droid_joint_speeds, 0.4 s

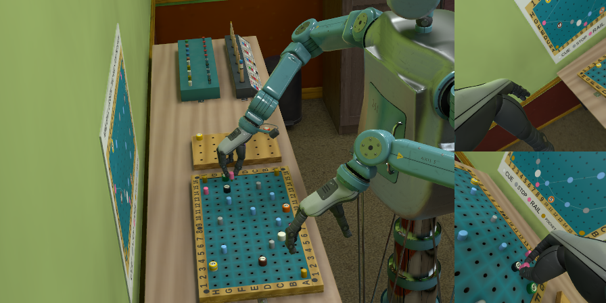R joints 33 68 -65 110 22 -40 60, 435 -332 84, 6 1 -100, 99 9 6, 3, tips 15 33 125, 16 58 126, 7 45 64. L joints 88 84 -80 129 66 -69 50, 416 344 328, 0 0 -100, -100 0 0, 96, tips 15 12 123, 21 -106 124, 4 -106 125. Torso joints 439. Base. Camera 815 1382 1189, -18 -84 -51, -97 25 -6

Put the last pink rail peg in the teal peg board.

[0.13, -0.67, -0.03, -0.02, -0.23, -0.64, 0.08, 1.00, 0.000, 0.000, 0.000, 0.000, 0.000, 0.000, 0.000, 0.000, 0.000, -0.01, 0.00, -0.01, 0.00, -0.02, 0.01, 0.01, 0.00, 0.000, 0.000, 0.000, 0.000, 0.000, 0.000, 0.000, 0.000, 0.000, 0.005, 0.000, 0.000, 0.000]
